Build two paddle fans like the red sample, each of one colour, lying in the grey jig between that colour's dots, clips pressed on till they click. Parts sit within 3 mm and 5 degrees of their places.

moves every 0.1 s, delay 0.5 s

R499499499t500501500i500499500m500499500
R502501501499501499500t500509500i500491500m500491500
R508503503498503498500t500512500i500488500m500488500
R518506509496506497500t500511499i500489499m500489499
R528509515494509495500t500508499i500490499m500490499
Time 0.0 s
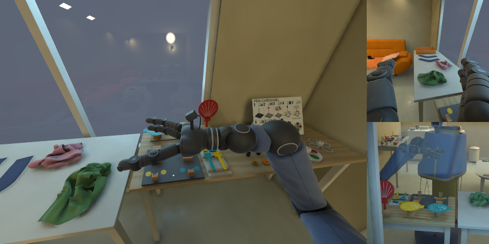C530 R470552319401507508508502600152t500408677i515590678m485590678e622630310

R535511521492511494500t500507500i500489500m500489500
R539512525491512493500t500506500i500488500m500488500
R540512527490512493500t500506500i500488500m500488500
R541512529490513493500t500507500i500488500m500488500
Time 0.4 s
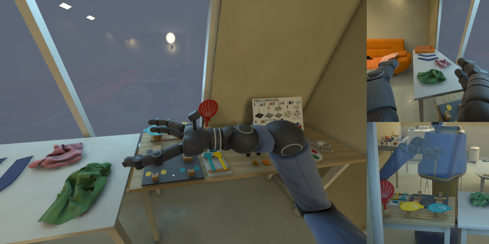C530 R473554321401509511511505599139t500418677i515580679m485580679e625629308

R541512529491513493500t500508500i500488500m500488500
R541513528491513492500t500508500i500488500m500488500
R541513526490513492500t500509500i500488500m500488500
R542513526490513492500t500509500i500488500m500488500
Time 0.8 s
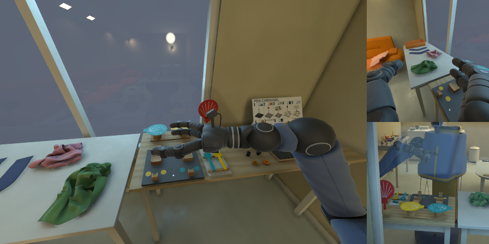C530 R489559331405520525529515595117t500427677i515566678m485566678e640623300

R542513524490513492500t500510500i500488500m500488500
R542514522490514491500t500510500i500488500m500488500e531460479
R541515518490515491500t500510500i500488500m500488500e536447473
R541516515490515492500t500512500i500488500m500488500e533446471
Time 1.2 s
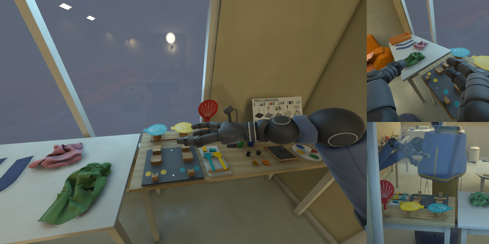C530 R508565344414533539548525584093t500436677i515552678m485552678e654613292

R541517511489514492500t500512500i500490500m500490500e528448472
R540517507489514492500t500512500i500495500m500495500e518462481
R538517504490514491500t500512500i500496500m500496500e512470487
R536519500490514491500t500512500i500498500m500498500e512464485
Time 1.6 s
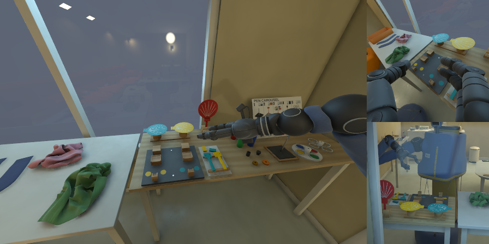C530 R528572354428549548566530569067t500448677i515538678m485538678e666599284

R535518496490514492500t500510498i500491498m500491498e509468487
R534518493489513492500t500503500i500499500m500499500e508472488
R533519491489513492500t500502500i500501500m500501500e509461486
R532519488490513492500
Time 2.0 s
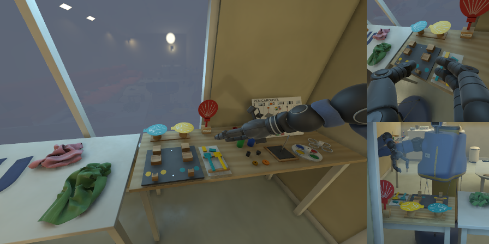C530 R547581359445564553582532547043t500462677i515527678m485527678e677578274

R532520485490513492500e505461485
R531521484489513492500e503450484
R531520483489514491500e502453487
R533523481489515491500e498456489
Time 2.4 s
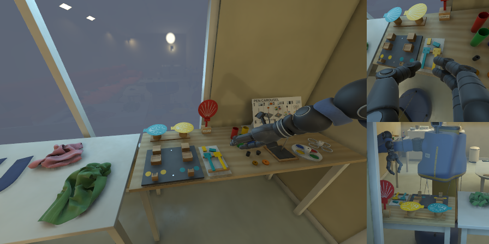C530 R563590358463577551593528525028t500472676i515523677m485523677e681565268

R532519483490514492500e497457490
R530519484490512493500e494464494
R526516487491511493500e494469498
R518512491492509494500e492473504
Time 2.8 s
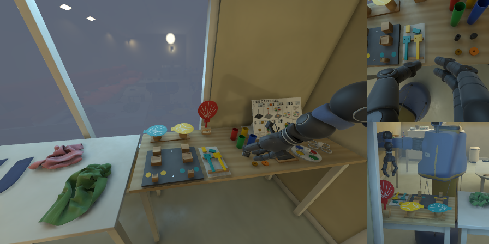C530 R578601351482588544598519502030t500473676i515525678m485525678e684547262

R512510494494507495500e492477505
R510512497496505497500e495484501
R509514499498502498500e497489498
R505513500e499494498
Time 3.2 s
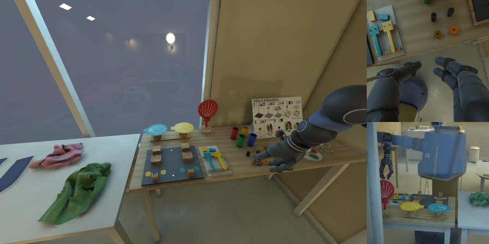C530 R593610344499594533598508480030t500473676i515525678m485525678e682528258

R500509499e499497499
R499504499500500500500e499496498
R499501500e499495497
hold
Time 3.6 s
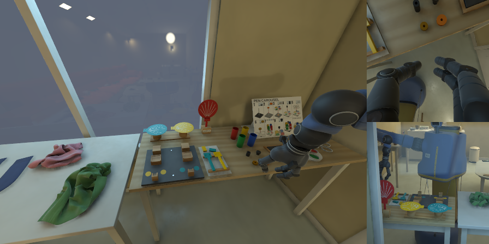C530 R600616341507597525596501471030t500473676i515525678m485525678e679518259

hold
hold
hold
R498498499
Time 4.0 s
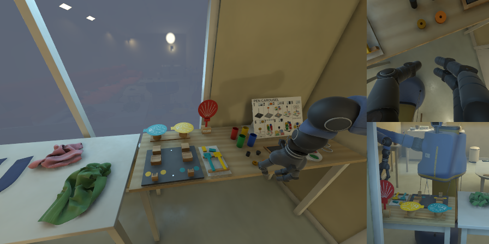C530 R600620341508597524596500471030t500473676i515525678m485525678e678514259

hold
R498497499
hold
R498498499
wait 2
B500500505
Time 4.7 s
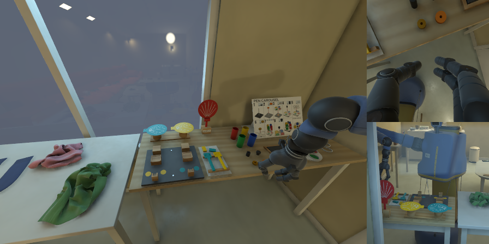C530 R600620342507597525596500471030t500473676i515525678m485525678e677513259

B500500517
B500500533
B500500546
B500500557
B500500565
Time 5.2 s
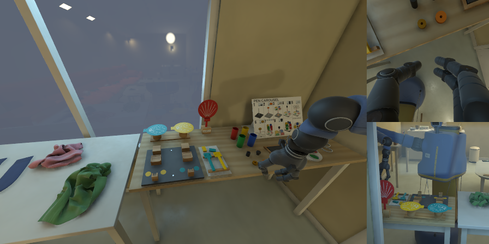C530 R600619341507597525596500471030t500473676i515525678m485525678e677513259

B500500570
B500500569
B500500565
B500500558
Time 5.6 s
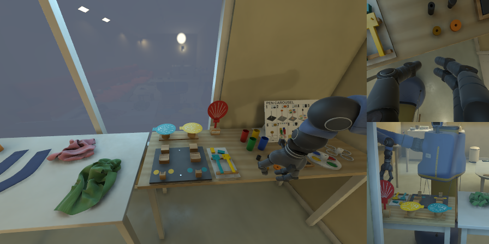C530 R600619342507597525596500471030t500473676i515525678m485525678e677513259

B500500546
B500500532
B500500517
hold
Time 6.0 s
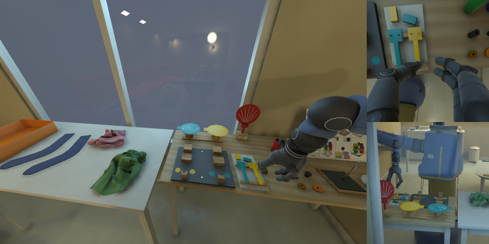C530 R600619341507597525596500471030t500473676i515525678m485525678e677513259

hold
hold
hold
R500504496500501500500e501497495
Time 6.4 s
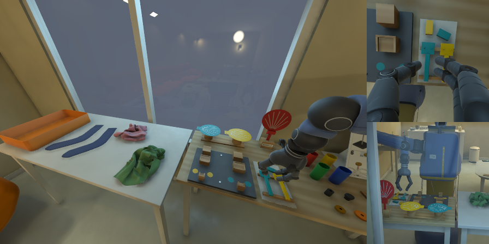C530 R600619341508597524596500471030t500473676i515525678m485525678e677513259

R502509492500502500500e500493493
R503515492e501499495
R501520495500501500500e502509501
R500523497e504516504
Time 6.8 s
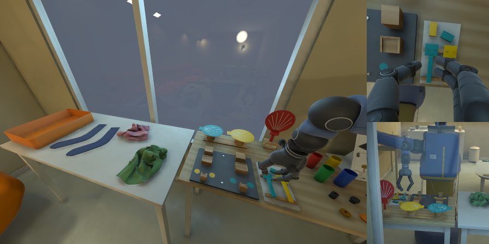C530 R600619341507597525596500471030t500473676i515525678m485525678e677513259

R499520499
R499514499
R499507499t500504500i500496500m500496500
R499502499
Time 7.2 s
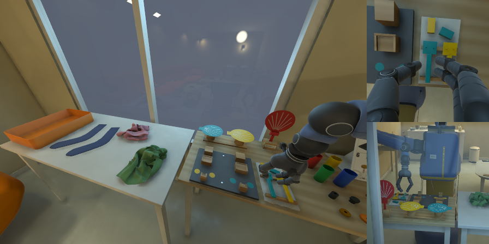C530 R601624339508597525595500469030t500473676i515525678m485525678e677511258

Rt500505500i500496500m500496500
R498499500t500505500i500496500m500496500
Rt500504500i500496500m500496500
Rt500504500i500496500m500496500
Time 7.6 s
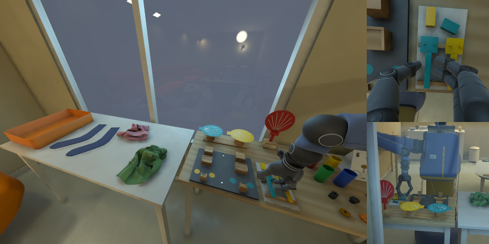C530 R601633339508597524595500468030t500473676i515525678m485525678e678516260

Rt500504500i500496500m500496500
Rt500505500i500496500m500496500
Rt500502499i500499499m500499499
R499499499t500506497i500496498m500496498
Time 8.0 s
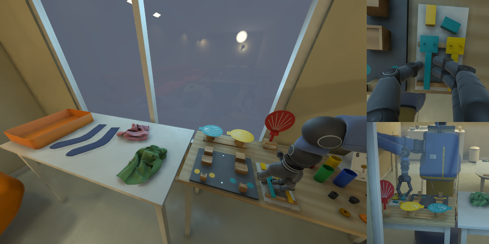C530 R601634339508597524595500468020t500479676i515521678m485521678e678517261

Rt500510495i500492497m500493497
Rt500511495m500491497
Rt500510496i500491497
hold
hold
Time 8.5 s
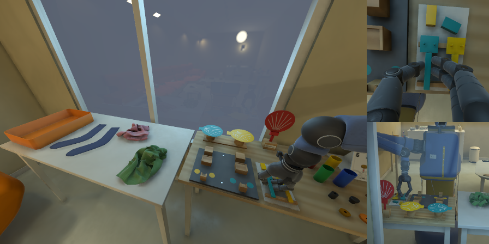C530 R601634339508597524595500468013t500482677i515518678m485518678e678517261

R498490500
R496482501
R489479503500500499500
R479479506
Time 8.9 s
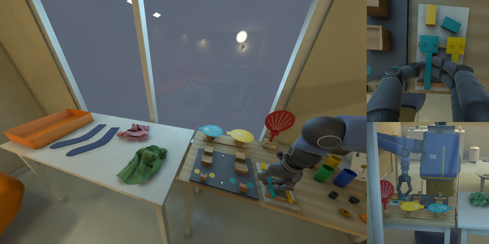C530 R601634339508597524595500468011t500484676i515517678m485517678e678517261

R466483511500500499500e477480531
R458489513499501499500e470480542
R455492514499501498500e468484546
R458494513e465478539
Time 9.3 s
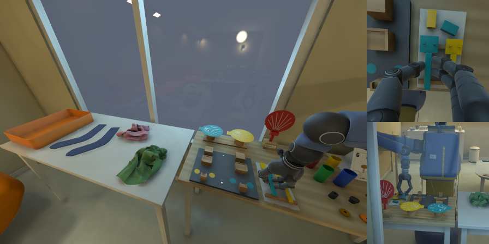C530 R600629339508597524595500468011t500484676i515517678m485517678e677515260

R466498510e467474528
R475500507500500500500e475484521
R486504503
R494507501
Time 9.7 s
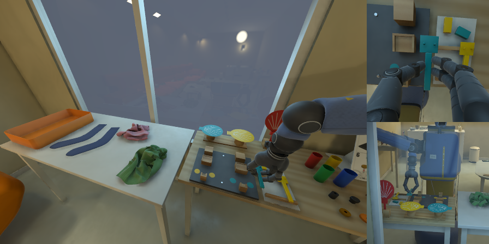C530 R585623344510597524595498468011t500484676i515517678m485517678e668505274

R499505500
hold
R498499499
hold
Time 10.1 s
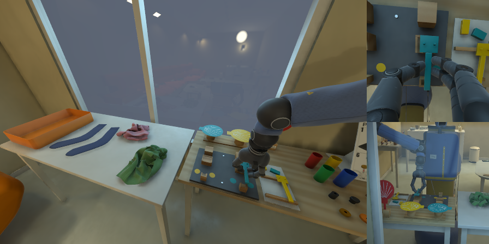C530 R573623348511597523595497467011t500484676i515517678m485517678e653496289

hold
hold
hold
R498502500
